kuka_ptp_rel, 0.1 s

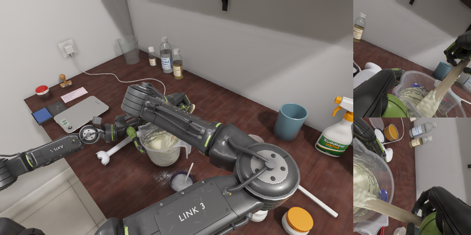R joints 106 69 -96 124 52 -96 40, 451 -382 185, -4 -56 -83, 100 -3 -2, 8, tips 17 31 107, 18 62 108, 7 46 63, -10 43 56, -22 42 51. L joints 57 0 -71 69 -86 22 -153, 477 -267 90, -38 -84 -38, -88 45 -13, 96, tips 15 20 118, 21 -118 117, 4 -115 120, -13 -111 119, -29 -109 99. Torso joints 303. Camera -7 -397 648, 72 6 -69, 1 -100 -8

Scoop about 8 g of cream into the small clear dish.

R: PTP_REL {A1 -0.07, A2 1.69, A3 0.98, A4 -1.12, A5 2.49, A6 2.51, A7 -0.96}
R: GRIP(0.0)
